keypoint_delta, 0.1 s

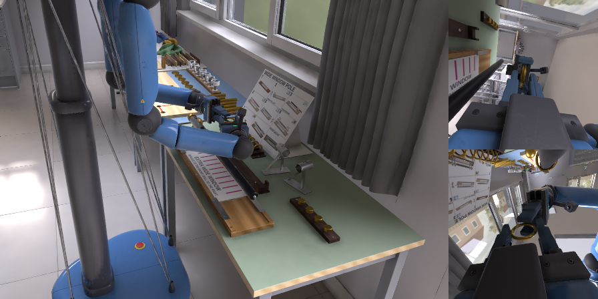R 40 568 1317, -18 0 98, -98 0 -18, 50. L 29 568 1336, 56 1 -83, 1 -100 0, 22. Base. Camera 781, 2 46 89, 100 -4 0

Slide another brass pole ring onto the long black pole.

R502499493495500498507501500 L497500507500500499501500499 B500500500
